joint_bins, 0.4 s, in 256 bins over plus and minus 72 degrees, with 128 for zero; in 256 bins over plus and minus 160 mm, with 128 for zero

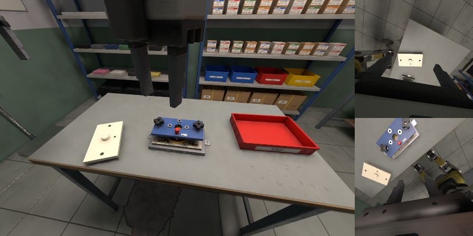R joints 137 9 -94 93 -43 92 -63, 301 34 306, 0 0 -100, -55 -83 0, 52. L joints 151 54 -134 70 -63 109 -79, 421 440 322, 0 0 -100, 100 6 0, 110. Torso joints 367. Base. Head 1 40. Camera 125 2 400, 76 2 -64, 2 -100 0

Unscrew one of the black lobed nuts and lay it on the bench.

135 131 103 134 133 111 190 121 128 128 128 128 128 128 128 255 128 128 128 128 128 128
